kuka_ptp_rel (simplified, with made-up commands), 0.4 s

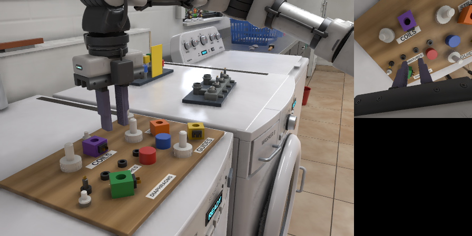R joints 13 111 -89 91 -69 91 94, 683 297 107, 0 -1 -100, -29 -96 1, 23. Torso joints 687. Base. Camera 342 712 317, 43 -83 -36, -89 -46 0

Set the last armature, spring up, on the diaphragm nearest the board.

PTP_REL {A1 -11.63, A2 -1.25, A3 -3.89, A4 -9.73, A5 -1.21, A6 -0.57, A7 5.17}
